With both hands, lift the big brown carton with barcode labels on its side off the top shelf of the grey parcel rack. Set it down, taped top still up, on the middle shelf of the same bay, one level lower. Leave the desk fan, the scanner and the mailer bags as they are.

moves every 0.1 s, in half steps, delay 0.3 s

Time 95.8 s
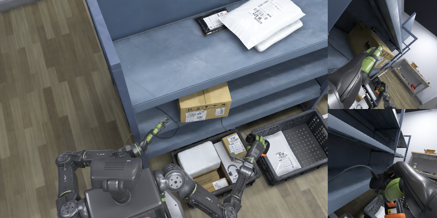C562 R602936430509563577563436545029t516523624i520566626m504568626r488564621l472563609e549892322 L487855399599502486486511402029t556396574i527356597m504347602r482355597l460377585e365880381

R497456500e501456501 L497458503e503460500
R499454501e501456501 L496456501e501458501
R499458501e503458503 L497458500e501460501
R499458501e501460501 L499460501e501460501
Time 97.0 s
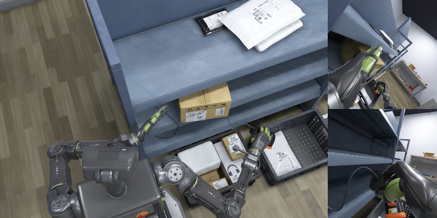C562 R602907430509563577563436545029t515523624i520566626m504568626r487564621l472563609e549864322 L487826399599502486486511402029t556396574i527356597m504347602r482355597l460377585e365852381

R497456500e501458501 L497458500e503460500
R500458500e503458503 L499460501e503460500
R500454500e501458501 L499458501e503458500
R499456501e501458501 L497458500e503458500
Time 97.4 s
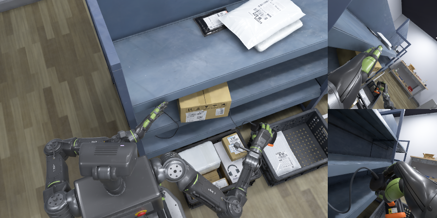C562 R602899430509563577563436545029t514523624i520566626m504568626r487564621l472563609e549857322 L487818399599502486486511402029t556396574i527356597m504347602r482355597l460377585e365845381

R497454500e501458501 L497456500e501458501
R497454500r500498500e501458501 L497456503e501458501
R497456500e503458503 L497458503e503460500
R499456501e503458503 L497458500e503460500
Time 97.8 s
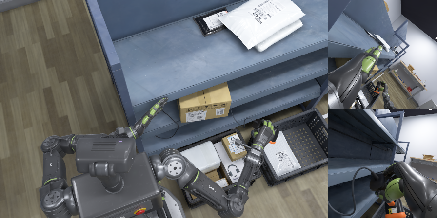C562 R602889430509563577563436545029t514523624i520566626m504568626r487564621l472563609e549846322 L488808399599502486486511402029t556396574i527356597m504347602r482355597l460377585e365833381

R499456501e503458503 L497458500e501458501
R499456501e503458503 L497458500e501458501
R497456500e503458503 L497460503e503460500
R497456500e501458501 L497458503e503458500
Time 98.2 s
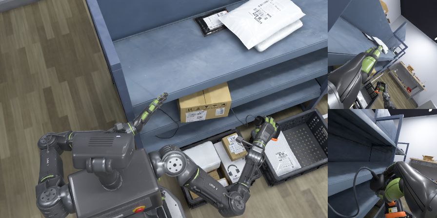C562 R602881430509563577563436545029t514523624i520566626m504568626r487565622l472563609e549839322 L488800399599502486486511402029t556396574i527356597m504347602r482355597l460377585e365826381

R497454500e501458501 L497456500e501456501
R497456500e503458503 L497456500e501458501
R497456500e503458503 L497456500e503460500
R499454501e503458503 L497456500e503458500
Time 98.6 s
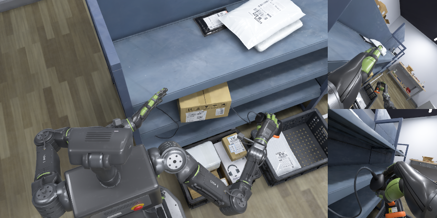C562 R602870430509563577563436545029t514523624i520566626m504568626r487565622l472563609e549827322 L488789399599502486486511402029t556396574i527356597m504347602r482355597l460377585e365815381

R499454501e503458503 L497458500e501458501
R497456500e503458503 L499460501e503460500
R497462500e501458504 L499462501e501462499
R497468500t502540484m501486494r500496499e503460509 L497468500e502466496
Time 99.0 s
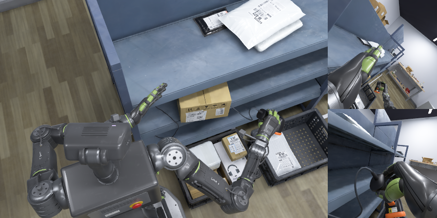C562 R602861430509564577563436545029t514523624i520566626m504568626r487565622l472563609e549818322 L488780399599502486486511402029t556396574i527356597m504347602r482355597l460377585e365805381

R497472500e503468506 L497476500e500476497
R497478500e503482503 L497482500e503484500
R499486499e503492503 L497488500e503490503
R500492500e503496503
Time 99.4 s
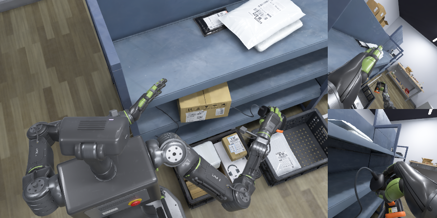C562 R602854430509564577563436545029t514523624i520566626m504568626r487565622l472563609e549810322 L488773399599502486486511402029t556396574i527356597m504347602r482355597l460377585e364798380

Re503498503
hold
R497494500
hold
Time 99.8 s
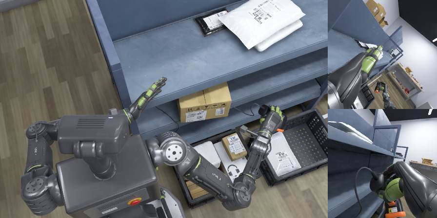C562 R602853430509564577563436545029t514523624i520566626m504568626r487565622l472563609e549809323 L488772399599502486486511402029t556396574i527356597m504347602r482355597l460377585e364797381

R499492501502498496500
R500480508505496490500
R499470514506492483500
R501460518508490479500
R502454523509490475500
R501450524512488472500
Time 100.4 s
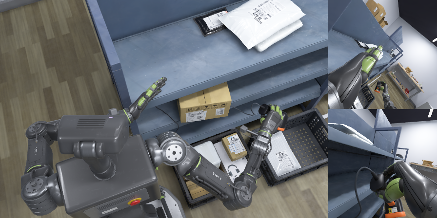C562 R602850431510561578558432545029t514523624i520566626m504568626r487564622l472563609e551807324 L488772399599502486486511402029t556396574i527356597m504347602r482355597l460377585e364797381

R499446525514486471500
R496446525514486471500t503540484m500486494
R495446524514488471500
R492448521514488471500
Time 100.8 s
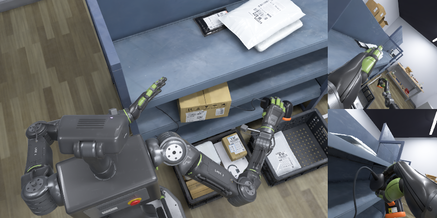C562 R603841436514552584540419544029t514523624i520566626m504568626r487564622l472563609e555804328 L488772399599502486486511402029t556396574i527356597m504347602r482355597l460377585e364797381

R492448521514486471500
R489448521514486471500
R489450518515486472500
R488450517517486471500
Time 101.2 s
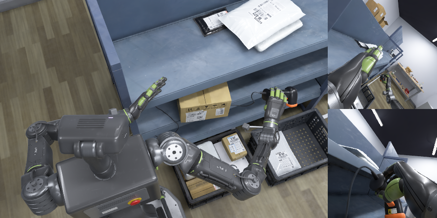C562 R602831441515542590520410539029t515523624i520566626m504568625r487564621l472563609e558802331 L488772399599502486486511402029t556396574i527356597m504347602r482355597l460377585e364797381

R485450516514486471500
R485452516514486471500
R484454515515486472500
R483454513515488472500
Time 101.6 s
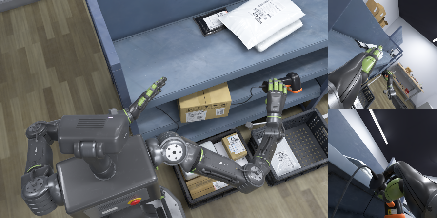C562 R600819447512527596492404528029t516523624i520566626m504568625r487563621l472563609e562798339 L488772399599502486486511402029t556396574i527356597m504347602r482355597l460377585e364797381

R483454511514488471500t500540483r500498500
R483458511515488469500
R480460511515486472500
R475462512515486472500
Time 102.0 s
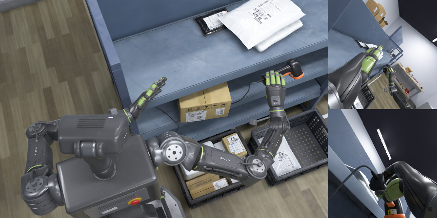C562 R597809450506515599470406516029t516523624i520566626m504568625r487563621l472563609e564795345 L488772399599502486486511402029t556396574i527356597m504347602r482355597l460377585e364797381

R474464513514486471500
R473468512512484472500
R471472513510482472500
R467476514507480472500
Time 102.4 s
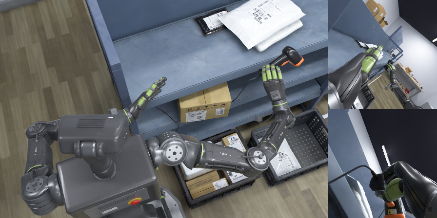C562 R592800453498503600449414502029t516523624i520566626m504568625r487563622l472563609e566793352 L488772399599502486486511402029t556396574i527356597m504347602r482355597l460377585e364797381

R464478517505480473500
R464484517502480473500t499540484
R463486516501478472500
R460488515500478473500
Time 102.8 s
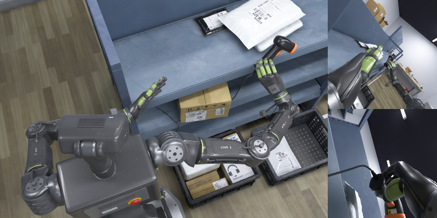C562 R586795457483499599433427488029t516523624i520566626m504568625r487563622l472563609e567788361 L487772399599502486486511402029t556396574i527356597m504347602r482355597l460377585e364797381

R460492518497480473500
R461494517495480472500
R461494514494480473500
R461496514494482473500
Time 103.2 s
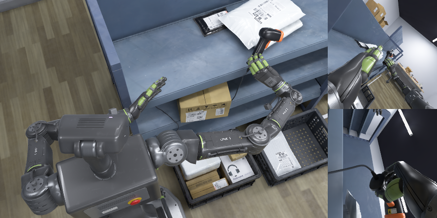C562 R577794461467504594422442476029t515523624i520566626m504568625r487564622l472563609e567782371 L487772399599502486486511402029t556396574i527356597m504347602r482355597l460377585e364797381

R464498511494484470500
R466496510494484470500
R467496509494484470500
R470494506494486470500
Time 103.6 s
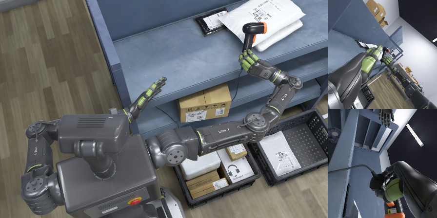C562 R569794465456517588416457466029t515523624i520566626m504568625r487564622l472563609e566774379 L487772399599502486486511402029t556396574i527356597m504347602r482355597l460377585e364797381

R472494505494486470500
R472496502494486470500
R472498499496486469500e492446518 Le504502502
R475498499496486469500e490442515
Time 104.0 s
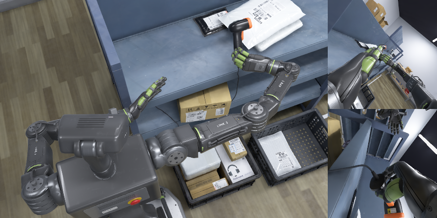C562 R564795467452530582413473459029t515523624i520566626m504568625r487564622l472563609e565768383 L487772399599502486486511402029t556396574i527356597m504347602r482355597l460377585e364797381

R477498496496486466500e490444512
R476504495497486467500
R482504495497488470500
R486504494497490473500t499540484r501496499
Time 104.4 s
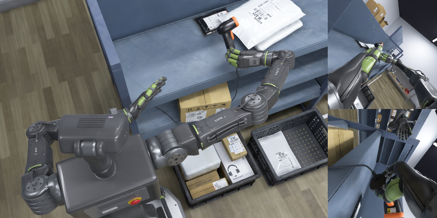C562 R558796469452547574414494449029t515523624i520566626m504568625r487564622l472563609e563754387 L487772399599502486486511402029t556396574i527356597m504347602r482355597l460377585e364797380

R487506495497490473500
R490506495498490474500
R492506494498492477500
R492506494499494479500
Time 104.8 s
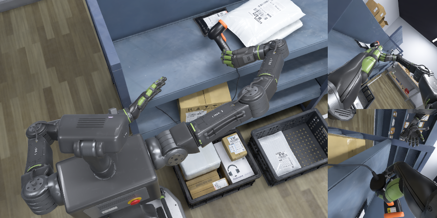C562 R555799468458560568420511441029t514523624i520566626m504568625r487564622l472563609e561746388 L487772399599502486486511402029t556396574i527356597m504347602r482355597l460377585e364797380

R493506495498494480500
R496504496498494483500t502540484i501478492
R499502496500496489500
R499500496500498494500
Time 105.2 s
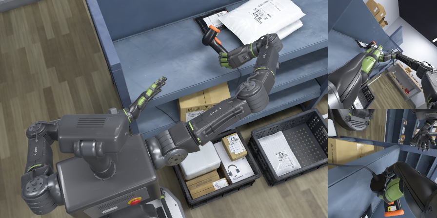C562 R554801468465568564427523436029t512523624i520565626m504568625r487565622l472563609e559741389 L487772399599502486486511402029t556396574i527356597m504347602r482355597l460377585e364797380

Rt503540484i497481493m500485494
hold
hold
Rt504540484
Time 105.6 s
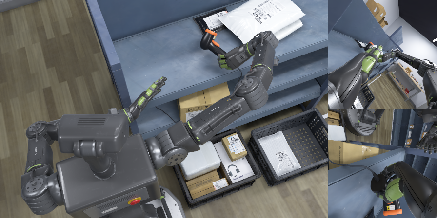C562 R554803468468571562431528433029t512523624i524564626m504569625r487565622l472563609e558739390 L487772399599502486486511402029t556396574i527356597m504347602r482355597l460377585e364797380

hold
R497494494
R496494493
Rt505540484i498480492
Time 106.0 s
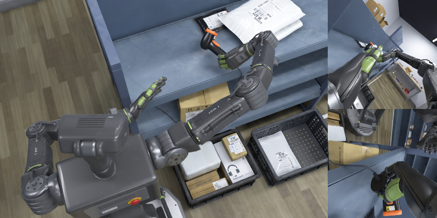C562 R554803468468571562431527433029t512523624i523565626m503568625r487565622l472563609e558739390 L487772399599502486486511402029t556396574i527356597m504347602r482355597l460377585e364797380

hold
hold
hold
hold
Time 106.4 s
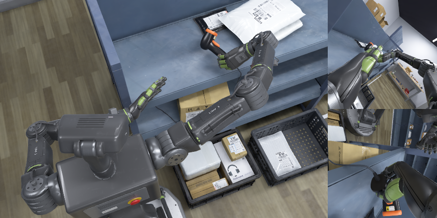C562 R554802468468571562431527433029t513523624i523565626m503568625r487564622l472563609e558739389 L487772399599502486486511402029t556396574i527356597m504347602r482355597l460377585e364797380

R499500499
R499504501499498501500
R499508501
R499508501497498500500
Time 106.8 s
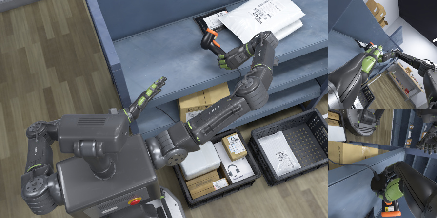C562 R554803468468571562431527433029t514523624i523565625m502568625r487564622l472563609e558739389 L487772399599502486486511402029t556396574i527356597m504347602r482355597l460377585e364797380

R499506501497498500500
R497504500497498500500
R497506500499498501500
R497506500499496501500
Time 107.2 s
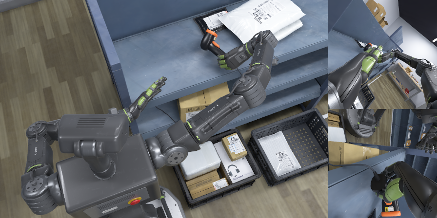C562 R554805469467573560432526432029t514523624i523565625m502568625r487564622l472563609e557741392 L487772399599502486486511402029t556396574i527356597m504347602r482355597l460377585e364797380

R499506501497498500500t505540484i498479492r501495499
R499506501497498500500
R497506500
R497506500
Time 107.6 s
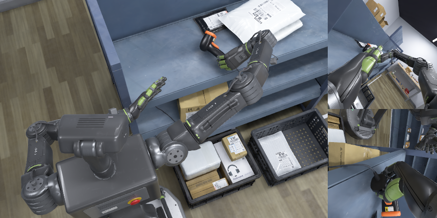C562 R554807470466574557433523430029t515523624i523565625m502568625r487564622l472563609e555743397 L487772399599502486486511402029t556396574i527356597m504347602r482355597l460377585e364797380

R497504497500500500500
R499504496
R499502496
R497504494
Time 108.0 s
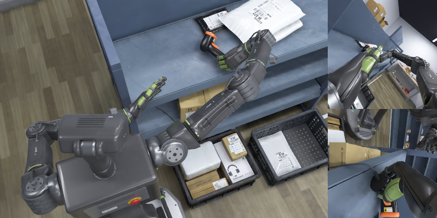C562 R554809470465575556434523429029t516523625i524565625m503567625r488563622l472563609e554744399 L487772399599502486486511402029t556396574i527356597m504347602r482355597l460377585e364797380

R497504494
R499504496
R499496496
hold
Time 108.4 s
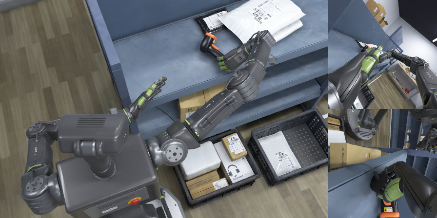C562 R554811470465575556434522429029t516523625i523565625m503567625r488563622l472563609e554745399 L487772399599502486486511402029t556396574i527356597m504347602r482355597l460377585e364797380

hold
hold
hold
Rt502541483m502486494r500495498
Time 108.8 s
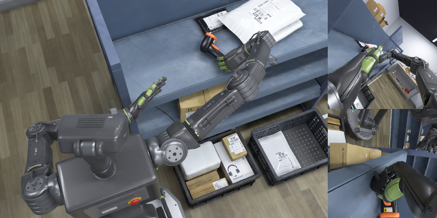C562 R554811470465575556434522429029t516523625i523565625m502567625r488563622l472563609e553745399 L487772399599502486486511402029t556396574i527356597m504347602r482355597l460377585e364797380

Rt501528491i497486495m502491496r500497499
Rt500507499i499497499m500498499r500499500
Rt500499500i500501500m499502500r500502500l500502500
Rt500496500i501503500m499503500r500504500l500504500
Rt500494499i501507500m500506500r500509500l500509500
Rt499484499i500520499m500518500r501520500l498521501
Ri499518499m501515500r501517500l499520501
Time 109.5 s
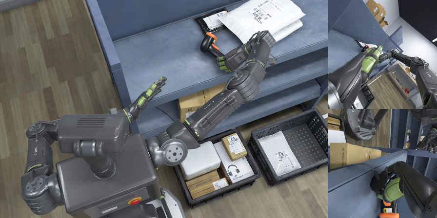C562 R554811470465575556434522429032t517521625i523567626m503569625r487563622l472564609e554745399 L487772399599502486486511402029t556396574i527356597m504347602r482355597l460377585e364797380

Rt499492500i498512500r500512499l501514500
Rt499499500i498505500r500506499l502505499
Rt499502500
Ri499502500r500502500
